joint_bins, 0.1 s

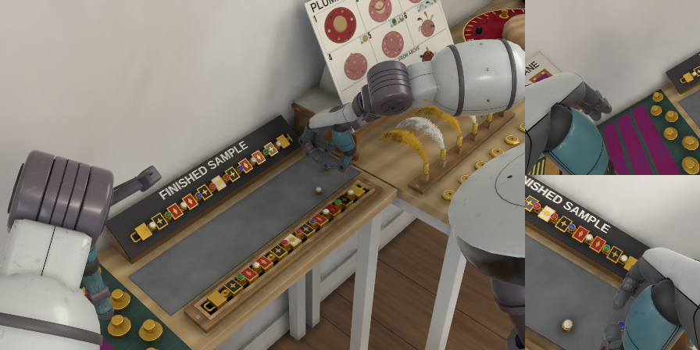R joints 139 73 -104 118 -113 56 -127, 732 -326 819, -1 11 -99, 100 4 0, 11, tips 24 36 133, 26 81 136, 9 54 93. L joints 129 70 -55 123 80 -97 49, 641 321 1079, 0 0 -100, -100 0 0, 119, tips 22 14 152, 30 -130 154, 6 -130 154. Torso joints 242. Base. Camera 72 514 1689, 55 -53 -64, -72 -69 -5

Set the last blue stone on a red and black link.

127 129 128 127 128 126 125 25 128 128 128 128 128 128 128 128 128 128 128 128 128 128 128 128 255 128 128 128 128 128 128 128 128 128 128 128 128 128
